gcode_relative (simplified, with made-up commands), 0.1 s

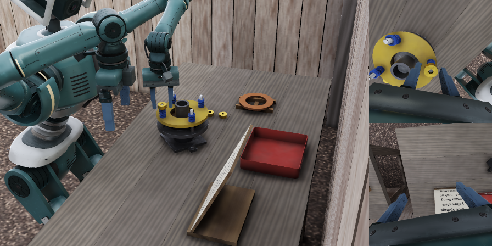R 377 -298 349, -1 -1 -100, -16 99 0, 110. L 322 93 158, 0 0 -100, -92 -40 0, 41. Base. Camera 861 -1167 898, -30 81 -51, 94 33 -3

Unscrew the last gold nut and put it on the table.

T2 G91 G1 X0.1 Y0.4 Z0.7 A0.0 B0.0 C-12.0 S41.1
